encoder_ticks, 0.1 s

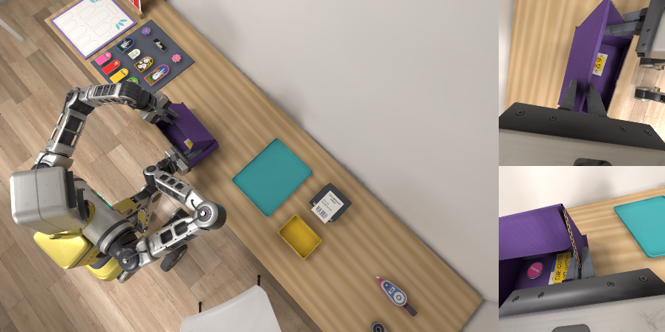R joints 108 28 -109 131 -144 98 112, 471 -101 113, 89 -14 -43, -14 -99 3, 3. L joints 94 25 -65 88 -91 93 -37, 502 34 185, 24 -35 -91, -94 14 -31, 20. Torso joints 236. Base. Camera 343 -481 1130, 20 16 -97, 62 -78 0
3281,2370,807,3539,406,3159,3328,3,3122,2328,1313,3049,1015,3101,1626,20,236,0,0,2048

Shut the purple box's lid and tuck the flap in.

3281,2376,809,3544,402,3151,3329,18,3117,2326,1308,3044,1011,3099,1624,19,236,0,0,2048
